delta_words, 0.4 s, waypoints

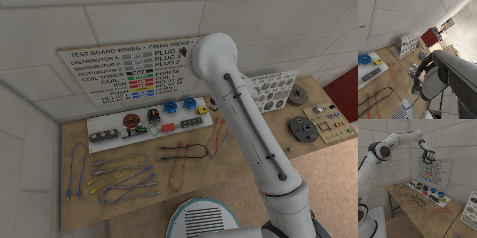R 216 489 299, 8 98 -15, 86 1 51, 0, tips 24 51 155, 28 78 157, 10 64 90, -15 61 80, -31 59 73. Base. Camera 989, 10 89 44, 99 -11 0

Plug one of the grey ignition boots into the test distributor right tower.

R up 2 tipaway 0 open 1t505523487i502480487m500500499r500500499l500500499 B500500500
